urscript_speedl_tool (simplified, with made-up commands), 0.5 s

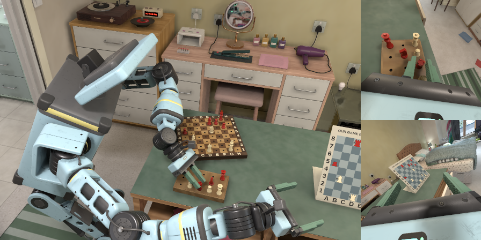R 357 680 527, 93 8 35, 34 15 -93, 110. L 90 866 762, 64 61 -47, -59 -1 -81, 26. Base. Camera 1848, 1 60 80, 100 -2 0

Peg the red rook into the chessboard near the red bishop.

right: speedl(in_tool([0.000, 0.000, 0.000, 0.00, 0.00, 0.00]), a=5)
right: rq_move(0)
left: speedl(in_tool([-0.001, 0.000, 0.001, 0.00, 0.00, 0.00]), a=5)
left: rq_move(255)
set_base([0.000, 0.000, 0.000])
